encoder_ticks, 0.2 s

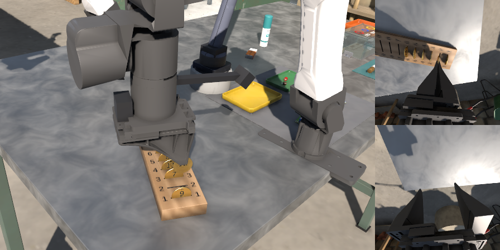R joints 1 29 69 86 89 -1, 399 -295 979, -7 1 -100, -3 100 1, 75. L joints 18 15 98 68 89 -13, 334 217 933, -4 0 -100, 51 86 -3, 0. Camera 666 494 1264, -65 -54 -53, -67 73 8
2056,2381,2834,3024,3065,2035,75,2256,2224,3167,2827,3061,1906,0

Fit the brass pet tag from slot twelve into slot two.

2056,2381,2834,3024,3065,2035,75,2256,2227,3176,2814,3060,1898,0
